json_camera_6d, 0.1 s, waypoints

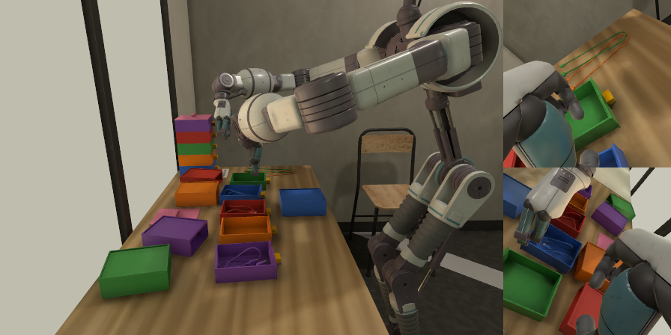R -111 -126 1439, 4 95 30, -12 31 -94, 24, tips 24 27 133, 25 89 135, 9 54 93. L 17 20 1304, 3 95 30, -6 30 -95, 28, tips 24 -24 134, 24 -92 136, 9 -54 93. Base. Camera 509, -3 -95 -31
{"right": {"position": [-0.111, -0.126, 1.439], "rotation": [0.992, -0.005, -0.128, -0.121, 0.308, -0.944], "gripper": 0.024, "thumb": [0.024, 0.027, 0.133], "index": [0.025, 0.089, 0.135], "middle": [0.009, 0.054, 0.093]}, "left": {"position": [0.017, 0.020, 1.304], "rotation": [0.997, -0.014, -0.071, -0.063, 0.304, -0.951], "gripper": 0.028, "thumb": [0.024, -0.024, 0.134], "index": [0.024, -0.092, 0.136], "middle": [0.009, -0.054, 0.093]}, "base": [0.000, 0.000, 0.000]}

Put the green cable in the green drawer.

{"right": {"position": [-0.111, -0.127, 1.439], "rotation": [0.992, -0.002, -0.122, -0.115, 0.314, -0.943], "gripper": 0.025, "thumb": [0.024, 0.025, 0.134], "index": [0.024, 0.089, 0.135], "middle": [0.009, 0.054, 0.093]}, "left": {"position": [0.037, -0.011, 1.399], "rotation": [0.999, -0.020, -0.038, -0.030, 0.305, -0.952], "gripper": 0.029, "thumb": [0.024, -0.025, 0.134], "index": [0.024, -0.092, 0.136], "middle": [0.009, -0.054, 0.093]}, "base": [0.000, 0.000, 0.000]}
